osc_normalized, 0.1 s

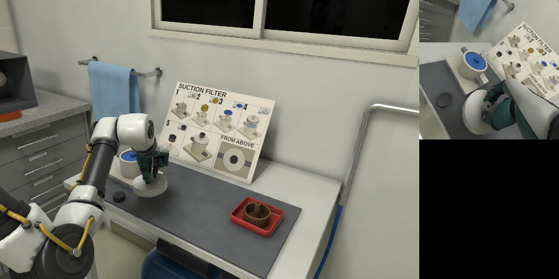R 464 -342 94, 0 0 -100, 100 5 0, 16, tips 15 31 124, 23 63 125, 6 62 125, -9 40 61, -21 40 55. Base. Camera -234 -650 568, 89 17 -42, 20 -98 4

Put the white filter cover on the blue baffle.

[0.033, 0.031, 0.129, -0.001, -0.002, 0.042, 0.97, 0.000, 0.010, -0.003, 0.000, -0.006, 0.000, -0.003, -0.007, -0.001, 0.000, 0.003, -0.009, 0.000, 0.000, 0.000, 0.000, 0.000, 0.000]
